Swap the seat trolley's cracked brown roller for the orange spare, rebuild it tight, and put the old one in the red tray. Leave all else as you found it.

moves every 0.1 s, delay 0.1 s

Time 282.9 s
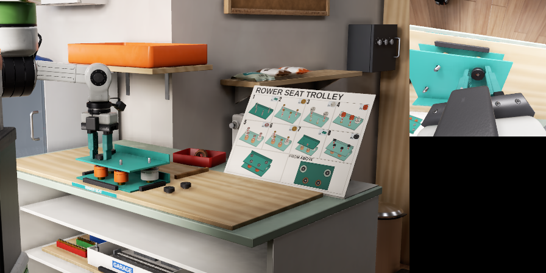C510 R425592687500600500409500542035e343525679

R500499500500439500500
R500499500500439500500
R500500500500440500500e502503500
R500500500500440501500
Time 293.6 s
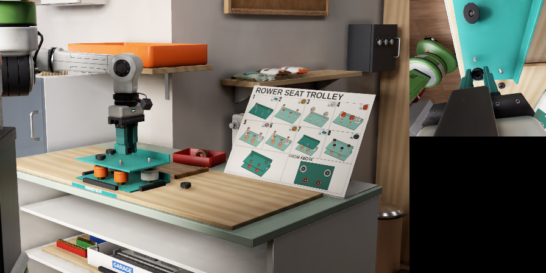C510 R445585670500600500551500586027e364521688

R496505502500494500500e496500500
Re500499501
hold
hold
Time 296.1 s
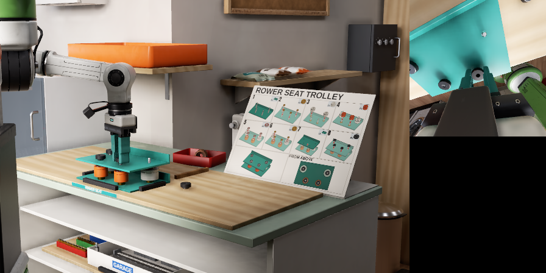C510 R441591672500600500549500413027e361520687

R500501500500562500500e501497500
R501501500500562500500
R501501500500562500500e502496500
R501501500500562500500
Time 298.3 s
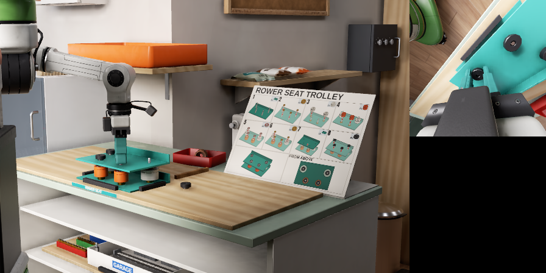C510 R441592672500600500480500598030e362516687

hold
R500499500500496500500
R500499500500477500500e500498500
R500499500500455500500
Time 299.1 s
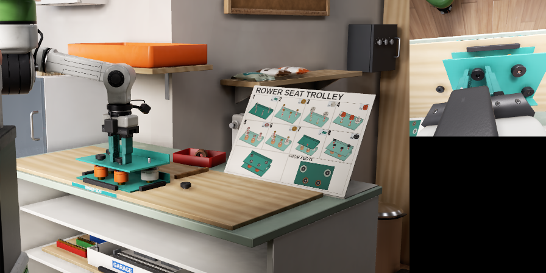C510 R441592672500600500414500550035e362517687

R500499499500441500500e500500500
R500500500500441500500
R500500500500441500500e500501500
R500500500500442500500
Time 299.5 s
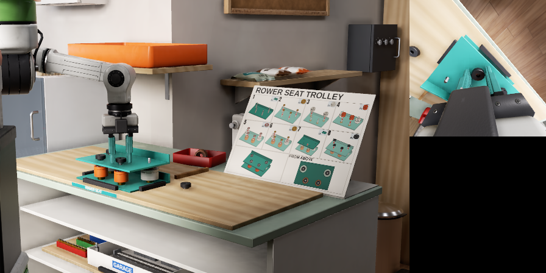C510 R441592672500600500405500468035e362518687

R500500500500442500500e500501500
R500500500500441500500
R500499500500441500500e499500500
R500499499500441500500
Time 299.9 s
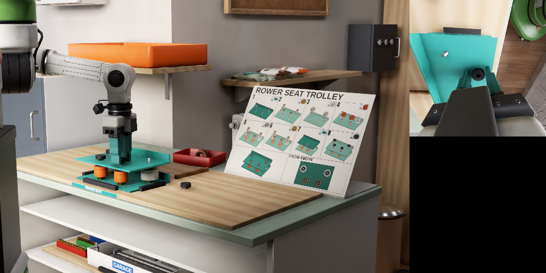C510 R442592672500600500451500413035e361519687

R500500500500441500500e499500500
R500500500500441500500
R500499500500442500500
R500499499500442500500e500503500
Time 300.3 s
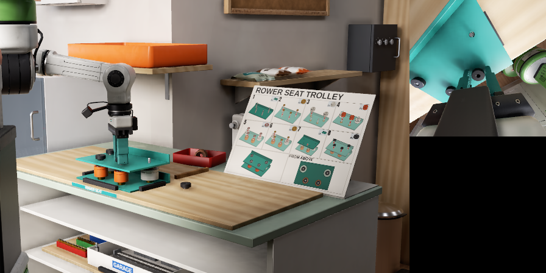C510 R442592672500600500534500406035e361519687

R500500499500441500500
R500500500500441500500e500503500
R500499500500441500500
R500499500500441500500e499503500
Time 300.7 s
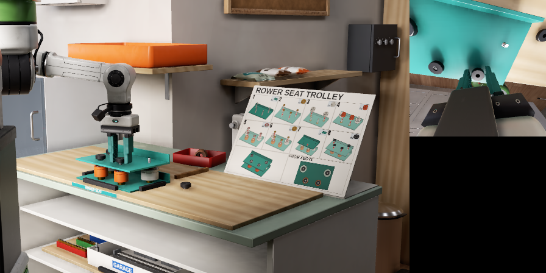C510 R441592672500600501596500472035e361521687

R500500499500442500500e500502500
R500500500500442500500
R500500500500441499500e500503499
R500500500500445499480
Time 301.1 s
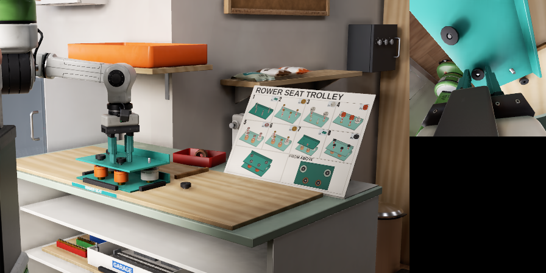C510 R441591672500600500590500544035e361522687

R500500500500465500500
R501499500500486500500
hold
hold
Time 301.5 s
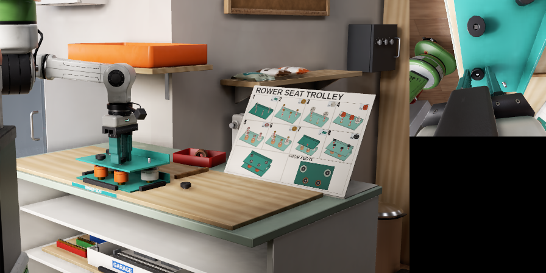C510 R442591672500600500555500584035e361523687

hold
hold
hold
R500500500
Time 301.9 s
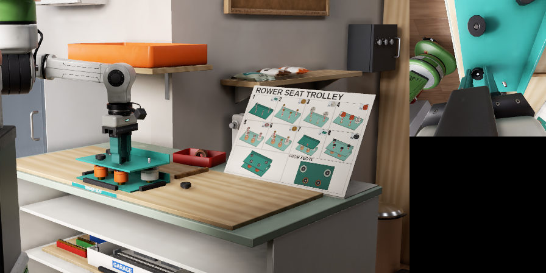C510 R442591672500600500555500583027e361523687

hold
R500500500500504500500
R500500500500524500500e502496500
R500500500500545500500
R500500500500556500500e501496500
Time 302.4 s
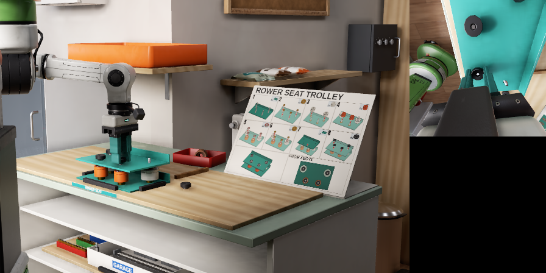C510 R442591672500600500560500580027e361523687

R500500500500558500500
R500500501500559500500e501496500
R500500501500559500500
R500500501500559500500e502496500
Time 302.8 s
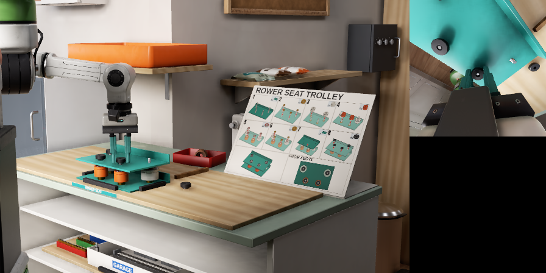C510 R441591672500600500599500514027e361522687

R501500501500559500500
R501500501500559500500e502495501
R501500500500558500500
R501500500501558500500
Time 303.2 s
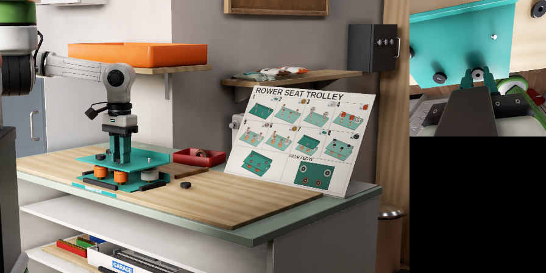C510 R441591672500600500568500427027e361520687

R501500500500559500500e501497500
R501500500500559500500
R501500500500559500500e501496501
R501500500500559500500
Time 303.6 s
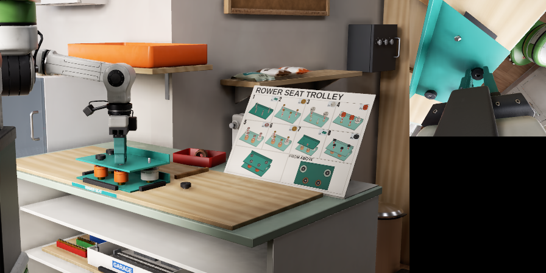C510 R441591672500600500502500400027e361519687

R501500500500559500500
R501500500500559500500e501499500
R501500499500559499500e502496499
R501500499500559500500
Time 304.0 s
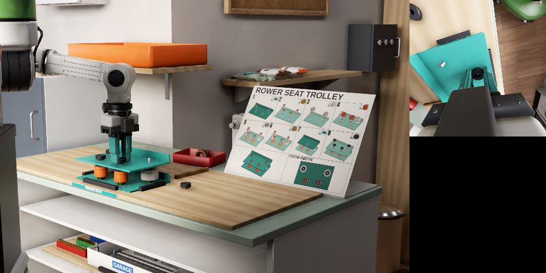C510 R441592672500600500419500441027e362518687

R501500499500559500500e501498501
R501500499500559500500
R501500499500558500500e501497500
R500500499499558500500
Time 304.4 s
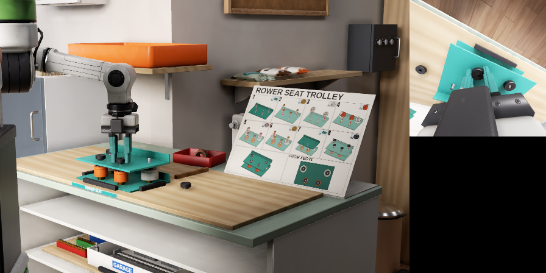C510 R441592672500600501402500521027e362517687

R500500499499559500500e499498500
R500500499500559500500
R500500499500555500510
R500500499499535500508
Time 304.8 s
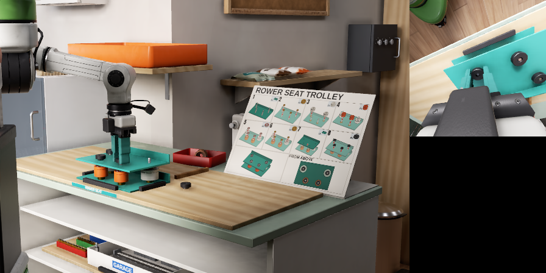C510 R442592672500600501451499587027e362516687

R500500500500514500500
hold
hold
hold
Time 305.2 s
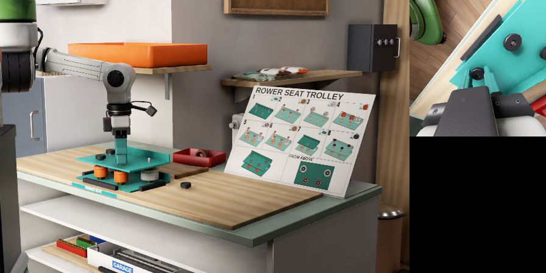C510 R442592672500600501481499598030e362517687

hold
hold
R500500499500476500500e501497500
R500500499500453500500
R500500500500443500500e501500500
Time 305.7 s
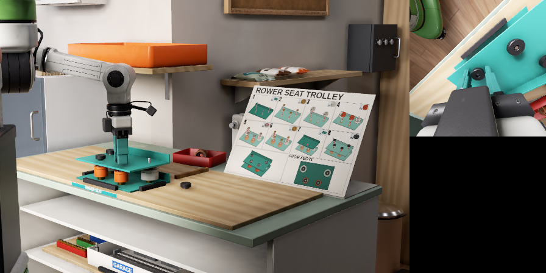C510 R442592672500600500469500595035e362517687

R500499500500442500500
R500499500500441500500e501501500
R500499500500441500500
R500500500500441500500e500502500
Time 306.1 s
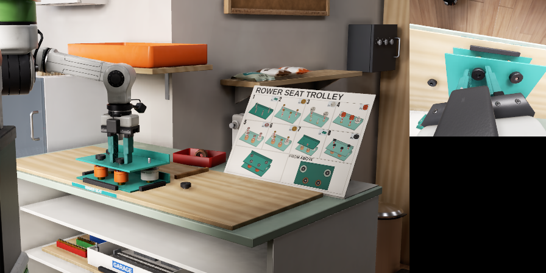C510 R442592672500600501405500531035e362517687

R500500500500441500500
R500500500500441500500e500500500
R500500500500441500500
R500500500500442500500e500502500
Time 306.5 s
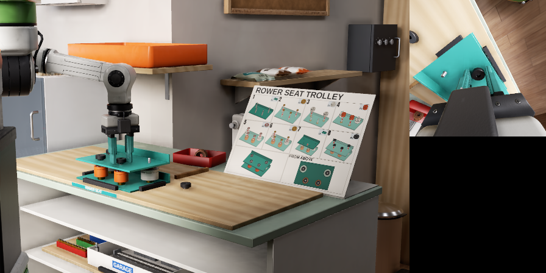C510 R442592672500600500414500449035e362518687

R500500500500442500500
R500500499500441500500e499501501
R500500499500441500500
R500500500500441500500e499500500
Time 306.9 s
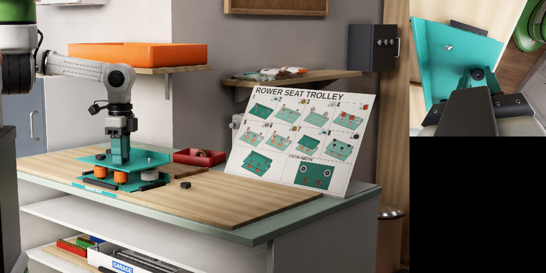C510 R442591672500600500481500402035e362519687

R500501500500441500500
R500498500500442500500
R500499500500442500500e500503500
R500500500500441500500
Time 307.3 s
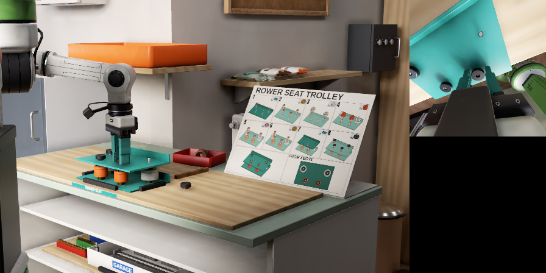C510 R442592672500600500552500415035e361520687

R500500500500441500500e500502500
R500500500500441500500
R500499500500441500500e500501501
R500499500500442500500
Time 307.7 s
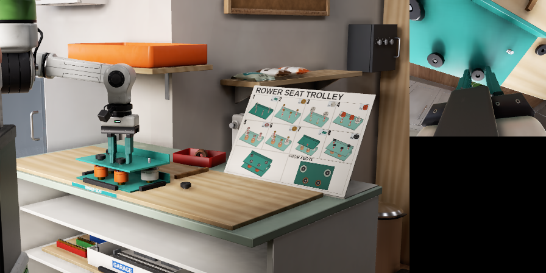C510 R442592672500600500600500493035e361522687

R500500499500442500500
R500500499500441500500e499502500
R500500500500445500480
R500499500501465500500
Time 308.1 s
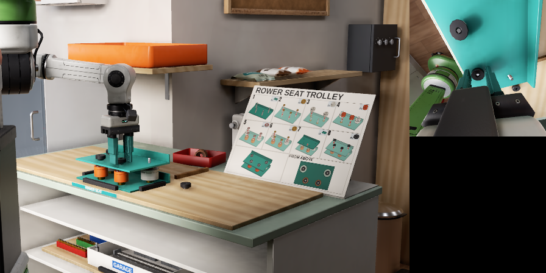C510 R441592672500600500572500570035e361523687

R500500500500486500500
hold
R500500500500500500500
hold
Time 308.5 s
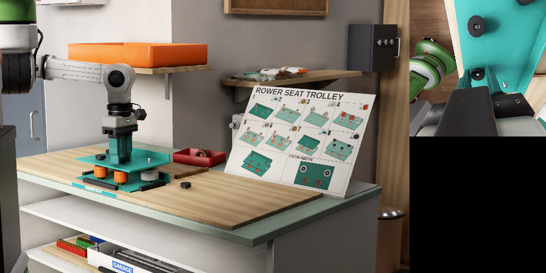C510 R442592672500600500555500583035e361524687

hold
hold
hold
hold
R500499500500504500500
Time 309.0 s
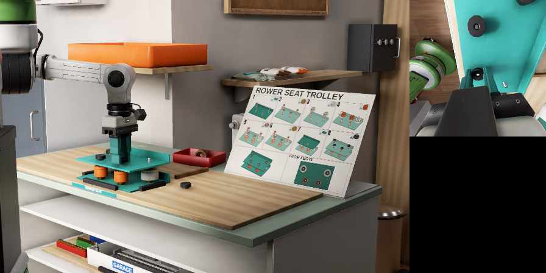C510 R441592672500600500555500583027e361524687

R500499500500524500500
R500499500500545500500e500495501
R500499500500556500500
R500500500500558500500e502495501
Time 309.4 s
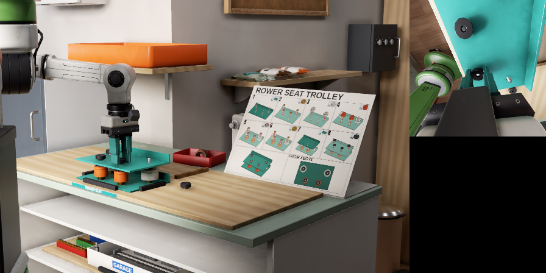C510 R441592672500600500579500561027e361523687

R500500500500559500500
R500500500500559500500e500495500
R500500500500559500500
R500500500500559500500e500497500
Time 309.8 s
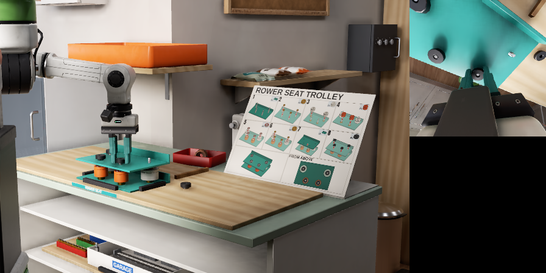C510 R441592672500600500598500482027e361521687

R501500500500558500500
R501500500500558500500e502496501
R501500500500559500500
R501500500500559500500
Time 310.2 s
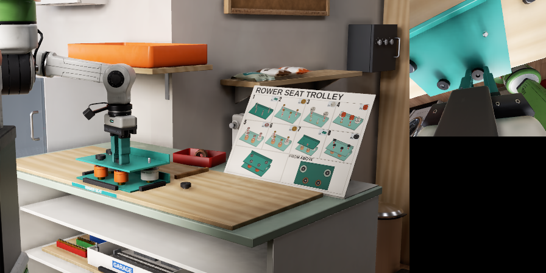C510 R441592672500600500552500415027e361520687

R500500500500559500500e501495500
R500500500500559500500
R501500500500559500500
R501500500500559500500e502496500
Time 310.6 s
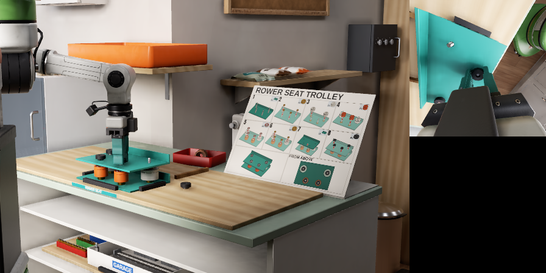C510 R441592672500600500480500402027e362519687

R501500500500559500500
R500500500500559500500e501498500
R500500500500558500500
R501500500500558500500e502497500
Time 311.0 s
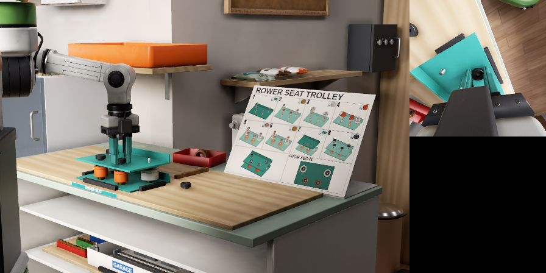C510 R441592672500600500409500459027e362518687

R501500500500559500500
R501500500500559500500e501497501
R500500500500559500500
R500500500500559500500
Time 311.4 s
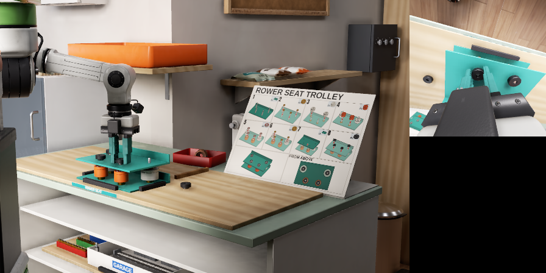C510 R441592672500600500409500541027e362517687

R500500500500559500500e499497500
R500500500500555500510
R500500500500535500508
R500500500500514500500
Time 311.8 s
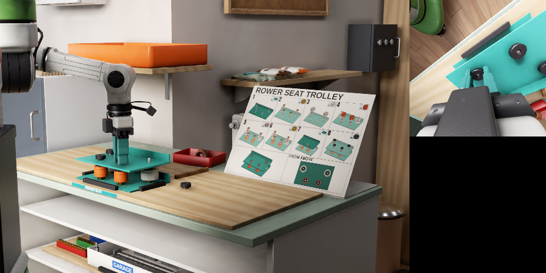C510 R441592672500600500469500595027e362516687

hold
hold
hold
hold
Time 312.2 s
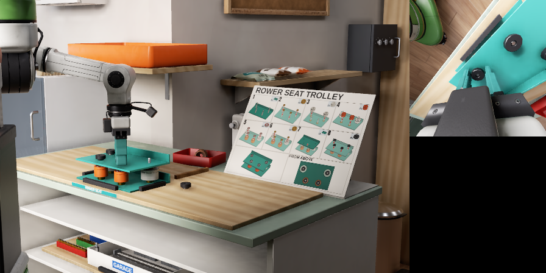C510 R441592672500600500481500598035e362516687

hold
R500499500500476500500
R500499500500453500500e499499500
R500500500500442500500
R500500499500442500500e500499500
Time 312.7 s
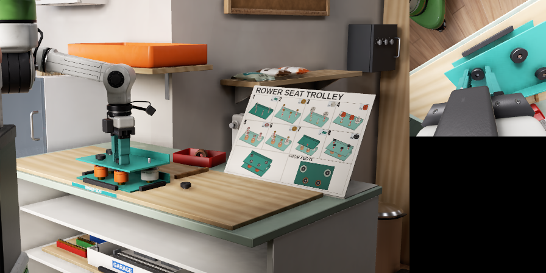C510 R441592672500600500442500581035e362517687

R500500499500441500500
R500499500500441500500
R500499500500441500500e499501500
R501500500500441500500
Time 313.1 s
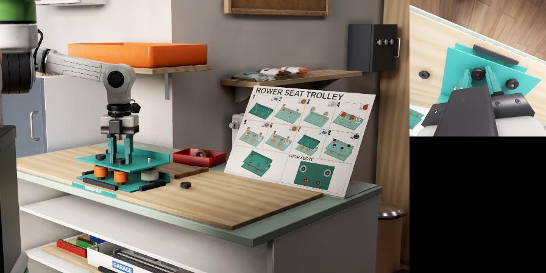C510 R441592672500600500402500521035e362518687

R501500500500442500500
R500500500500442500500e499501500
R499499500500441500500
R500499499500441500500
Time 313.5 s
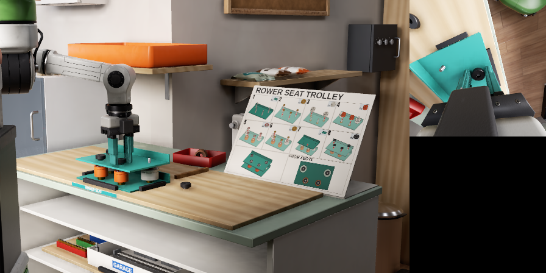C510 R442592672500600500419500441035e362518687

R500500499500441500500e501502500
R500500500500441500500
R500500500500441500500e502502500
R500500500500442500500
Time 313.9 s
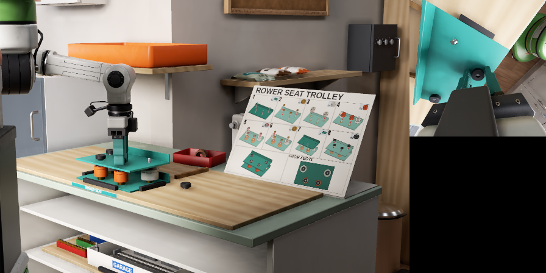C510 R442592672500600500492500400035e361519687

R500500500500442500500e500502500
R500499500500441500500
R500499499500441500500e500503500
R500500499500441500500e500503501
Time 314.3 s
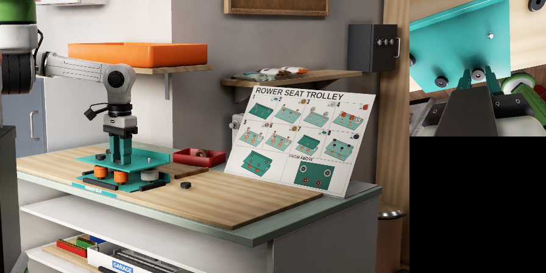C510 R441592672500600501569501427035e361521687

R500500500500441500500
R500500500500442500500
R500500500500442499500e498502500
R500499500500441499500
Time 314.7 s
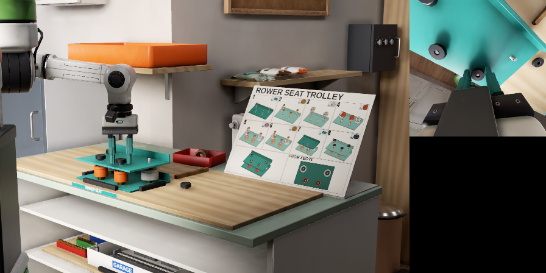C510 R442592672500600500600500503035e361523687

R500499500500441500500e499502500
R500500500500445500480
R500500500500465500500
R500500500500486500500
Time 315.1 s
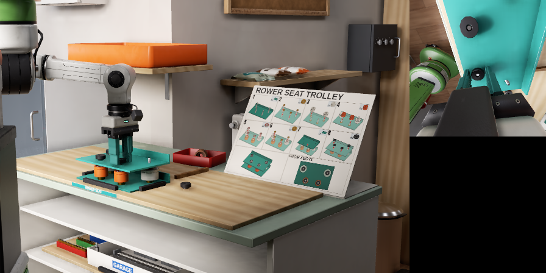C510 R441592672500600500560500580035e361524687

hold
hold
hold
R501500500500504500500
R501500500500524500500e501494501
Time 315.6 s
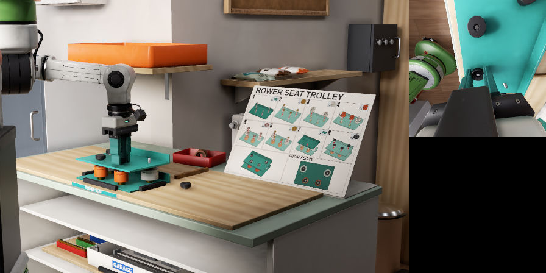C510 R441592672500600500555500583027e361525686

R501500500500545500500
R501500500500557500500e501494501
R501500500500559500500
R501500500500560500500
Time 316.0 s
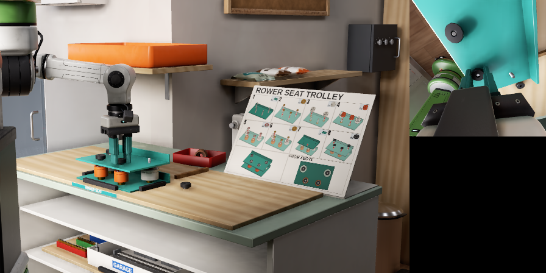C510 R441592672500600500590500544027e361523687

R500500500500560500500e501496500
R500500499500559500500
R500500499500559500500e502496500
R500500499500559500500
